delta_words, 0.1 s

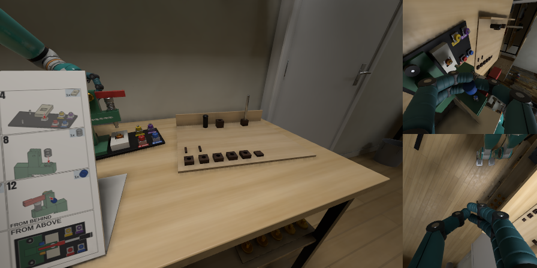R 352 -68 -76, 0 100 0, -80 -1 60, 0, tips 0 -7 145, 12 3 146, -12 3 146. L -366 95 488, 78 61 -14, 63 -77 9, 8, tips 0 16 130, 12 -3 129, -12 -15 131. Base. Head 37 26. Camera 268, 0 44 90, 100 0 0

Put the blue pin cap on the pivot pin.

R right 0t500501500i500499499m500499500 L right 2 up 8 near 8 tipaway 3 cw 3 tipleft 2 close 8t500496498i500500500m500508496 B500500500
